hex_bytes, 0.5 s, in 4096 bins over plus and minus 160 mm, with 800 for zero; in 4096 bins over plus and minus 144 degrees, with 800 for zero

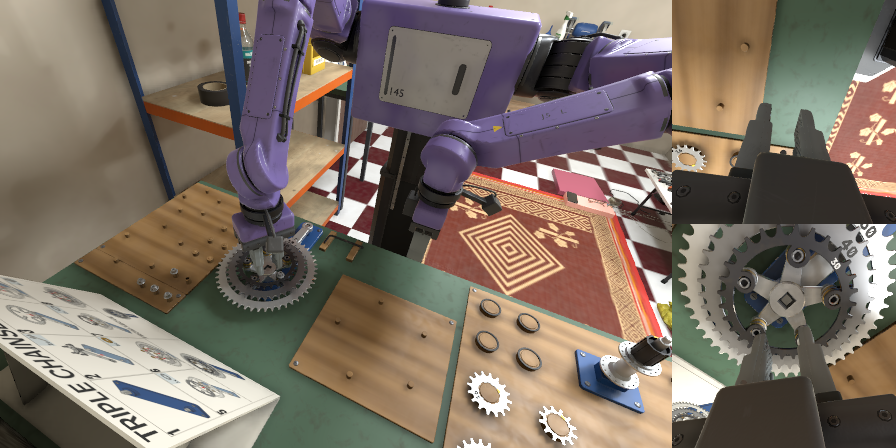R -96 460 404, 0 100 0, 85 0 53, 27. L 193 419 426, -1 100 0, 42 0 91, 24. Base. Camera 546, 5 65 75, 100 -8 0

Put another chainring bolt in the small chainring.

AEB57E7F67FF7FE4A9B6B800800800800800800BE5800800800
